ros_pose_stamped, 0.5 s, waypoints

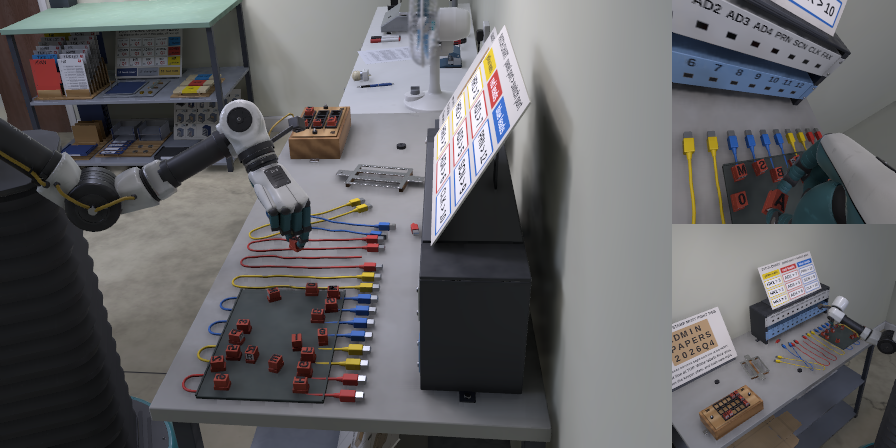R 560 -344 964, 0 0 -100, 39 -92 0, 6, tips 15 33 124, 15 63 125, 7 45 63, -10 43 56, -22 42 51. Base. Camera 385 -1400 1570, 20 85 -48, 96 -27 -7
pose: {position: {x: 0.5596, y: -0.3441, z: 0.9640}, orientation: {x: -0.980, y: -0.198, z: -0.002, w: 0.001}}
gripper: {position: 0.0062}
thumb: {thumb_x: 0.0146, thumb_y: 0.0326, thumb_z: 0.1243}
index: {index_x: 0.0153, index_y: 0.0627, index_z: 0.1249}
middle: {middle_x: 0.0069, middle_y: 0.0449, middle_z: 0.0629}
ring: {ring_x: -0.0101, ring_y: 0.0429, ring_z: 0.0560}
little: {little_x: -0.0219, little_y: 0.0419, little_z: 0.0506}
base: {forward: 0.0000, left: 0.0000, turn_left: 0.000}

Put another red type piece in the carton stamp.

pose: {position: {x: 0.5615, y: -0.3421, z: 0.9637}, orientation: {x: -0.980, y: -0.198, z: -0.001, w: 0.000}}
gripper: {position: 0.0000}
thumb: {thumb_x: 0.0160, thumb_y: 0.0406, thumb_z: 0.1222}
index: {index_x: 0.0164, index_y: 0.0547, index_z: 0.1228}
middle: {middle_x: 0.0069, middle_y: 0.0445, middle_z: 0.0629}
ring: {ring_x: -0.0105, ring_y: 0.0424, ring_z: 0.0557}
little: {little_x: -0.0213, little_y: 0.0415, little_z: 0.0509}
base: {forward: 0.0453, left: 0.0371, turn_left: 0.172}
